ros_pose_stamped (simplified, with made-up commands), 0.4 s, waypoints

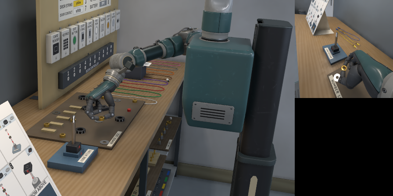R 394 -121 85, -23 33 -92, 78 62 3, 7, tips 18 30 106, 18 61 108, 6 44 67, -10 41 59, -21 41 53. Base. Camera 16 1088 605, 17 -93 -32, -98 -20 6
pose: {position: {x: 0.3936, y: -0.1213, z: 0.0849}, orientation: {x: -0.422, y: -0.883, z: -0.101, w: 0.179}}
gripper: {position: 0.0074}
thumb: {thumb_x: 0.0175, thumb_y: 0.0297, thumb_z: 0.1060}
index: {index_x: 0.0180, index_y: 0.0606, index_z: 0.1079}
middle: {middle_x: 0.0064, middle_y: 0.0435, middle_z: 0.0671}
ring: {ring_x: -0.0101, ring_y: 0.0409, ring_z: 0.0593}
little: {little_x: -0.0213, little_y: 0.0408, little_z: 0.0534}
base: {forward: 0.0000, left: 0.0000, turn_left: 0.000}

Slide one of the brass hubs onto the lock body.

pose: {position: {x: 0.4133, y: -0.0551, z: 0.1481}, orientation: {x: -0.436, y: -0.876, z: -0.105, w: 0.180}}
gripper: {position: 0.0049}
thumb: {thumb_x: 0.0172, thumb_y: 0.0305, thumb_z: 0.1060}
index: {index_x: 0.0180, index_y: 0.0580, index_z: 0.1067}
middle: {middle_x: 0.0064, middle_y: 0.0436, middle_z: 0.0670}
ring: {ring_x: -0.0104, ring_y: 0.0411, ring_z: 0.0592}
little: {little_x: -0.0207, little_y: 0.0408, little_z: 0.0532}
base: {forward: -0.0001, left: -0.0002, turn_left: 0.000}
